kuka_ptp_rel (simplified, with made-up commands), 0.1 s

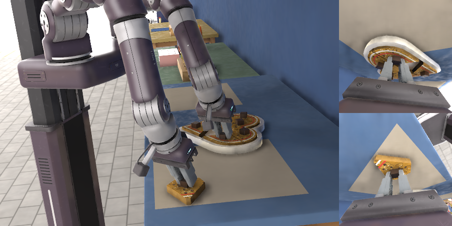R joints 35 61 13 91 -132 -35 25, 417 -326 37, 11 44 -89, -97 25 0, 21. L joints -44 77 -2 70 151 -58 -34, 439 -46 48, 7 50 -86, -99 14 0, 21. Torso joints 818. Base. Camera 744 -1195 498, -36 88 -31, 93 35 -9

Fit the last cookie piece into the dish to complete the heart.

R: GRIP(18.6)
L: PTP_REL {A1 0.01, A2 0.03, A3 -0.02, A4 -0.05, A5 0.01, A6 -0.07, A7 -0.03}
L: GRIP(43.6)
